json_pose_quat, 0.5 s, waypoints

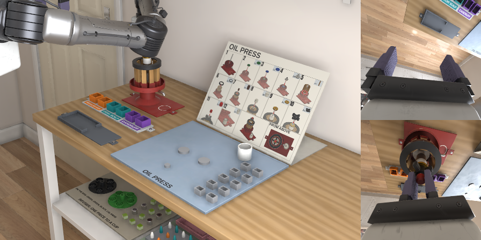R 638 -234 229, 1 0 -100, 2 -100 0, 18. L 379 -31 387, 0 0 -100, -12 -99 0, 94. Base. Camera -989 -1202 837, 80 41 -44, 46 -89 1
{"right": {"position": [0.638, -0.234, 0.229], "rotation": [0.001, -1.000, -0.010, -0.003], "gripper": 0.018}, "left": {"position": [0.379, -0.031, 0.387], "rotation": [0.002, -0.998, 0.060, -0.001], "gripper": 0.094}, "base": [0.000, 0.000, 0.000]}

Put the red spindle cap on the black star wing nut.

{"right": {"position": [0.638, -0.234, 0.214], "rotation": [0.000, -1.000, -0.009, -0.002], "gripper": 0.000}, "left": {"position": [0.378, -0.030, 0.387]}}
